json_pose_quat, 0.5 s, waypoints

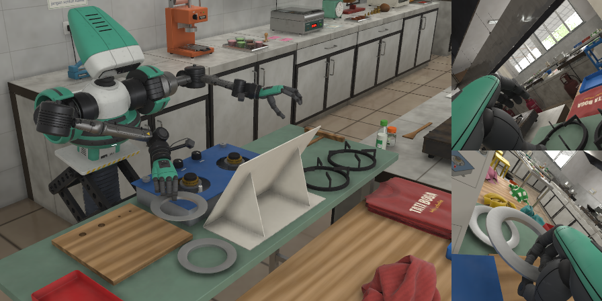R 567 -149 99, 27 -18 -94, 78 -53 33, 0, tips 16 38 104, 20 51 106, 6 45 62, -10 44 56, -22 42 51. L 545 514 226, 63 31 -71, -63 -33 -71, 73, tips 15 -3 125, 21 -91 126, 4 -91 125, -12 -91 122, -27 -91 108. Base. Camera 1598 -1089 872, -60 69 -40, 76 65 0
{"right": {"position": [0.567, -0.149, 0.099], "rotation": [0.147, 0.870, 0.464, 0.077], "gripper": 0.000, "thumb": [0.016, 0.038, 0.104], "index": [0.020, 0.051, 0.106], "middle": [0.006, 0.045, 0.062], "ring": [-0.010, 0.044, 0.056], "little": [-0.022, 0.042, 0.051]}, "left": {"position": [0.545, 0.514, 0.226], "rotation": [0.324, -0.788, 0.482, -0.205], "gripper": 0.073, "thumb": [0.015, -0.003, 0.125], "index": [0.021, -0.091, 0.126], "middle": [0.004, -0.091, 0.125], "ring": [-0.012, -0.091, 0.122], "little": [-0.027, -0.091, 0.108]}, "base": [0.000, 0.000, 0.000]}

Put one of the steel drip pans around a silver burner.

{"right": {"position": [0.489, -0.054, 0.127], "rotation": [0.138, 0.809, 0.563, 0.096], "thumb": [0.021, 0.054, 0.097], "index": [0.024, 0.034, 0.090], "ring": [-0.010, 0.044, 0.055], "little": [-0.021, 0.042, 0.051]}, "left": {"middle": [0.004, -0.091, 0.126], "ring": [-0.013, -0.091, 0.122], "little": [-0.027, -0.093, 0.107]}}
